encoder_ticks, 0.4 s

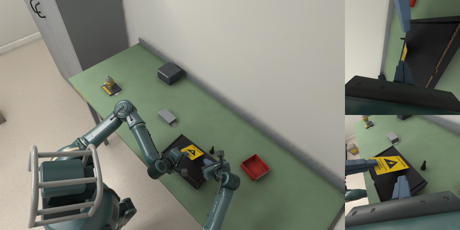R joints 75 24 -49 72 -81 80 -42, 580 -37 129, 8 77 -64, 99 -11 0, 0. L joints 111 13 -100 109 -125 101 21, 509 37 140, 81 26 -53, -51 -16 -85, 0. Torso joints 280. Base. Camera 199 -409 1136, 29 54 -79, 88 -48 0
2907,2323,1486,2862,1130,2958,1572,0,3316,2195,910,3291,621,3196,2284,0,280,0,0,2048

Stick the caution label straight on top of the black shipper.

2911,2245,1454,2822,1094,2911,1590,0,3309,2164,850,3327,616,3187,2373,0,279,0,0,2048
